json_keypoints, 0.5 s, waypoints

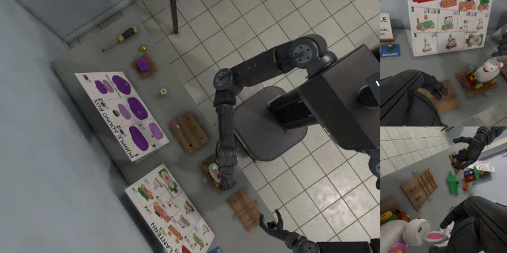R 519 24 923, 41 -3 -91, 2 100 -3, 18, tips 12 18 104, 13 61 106, 5 36 61, -9 34 52, -18 33 47. L 436 246 927, -38 -70 -61, -90 13 40, 52, tips 12 -7 105, 20 -71 106, 5 -72 105, -8 -33 55, -18 -33 50. Base. Camera 559 -168 2058, -5 -7 -100, -82 57 1
{"right": {"points": [470.6, 28.1, 1032.8, 519.1, 4.8, 923.9, 519.8, 43.1, 922.7], "thumb": [12.1, 17.9, 104.4], "index": [12.8, 61.5, 105.6], "middle": [5.0, 36.0, 60.7], "ring": [-8.9, 34.5, 52.3], "little": [-18.5, 33.0, 47.4]}, "left": {"points": [480.9, 329.0, 1000.0, 403.1, 250.4, 941.1, 468.5, 240.7, 911.9], "thumb": [12.2, -6.9, 104.7], "index": [19.5, -71.4, 105.5], "middle": [5.5, -72.1, 105.3], "ring": [-8.2, -33.4, 55.2], "little": [-17.7, -32.9, 49.9]}, "base": [0.0, 0.0, 0.000]}

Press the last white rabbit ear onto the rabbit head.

{"right": {"points": [466.5, 24.6, 1054.9, 515.1, 1.4, 945.9, 515.7, 39.4, 944.8], "thumb": [12.3, 17.7, 104.4], "index": [13.2, 61.3, 105.7], "middle": [5.0, 36.3, 62.3], "ring": [-8.8, 33.4, 55.6], "little": [-17.9, 33.1, 48.7]}, "left": {"points": [481.0, 329.0, 1000.0, 403.2, 250.4, 941.0, 468.4, 240.7, 911.9], "thumb": [12.2, -6.7, 104.7], "index": [19.5, -71.7, 105.5], "middle": [5.0, -72.9, 105.3], "ring": [-8.2, -34.2, 54.5], "little": [-18.0, -33.4, 49.8]}, "base": [0.0, 0.2, 0.000]}
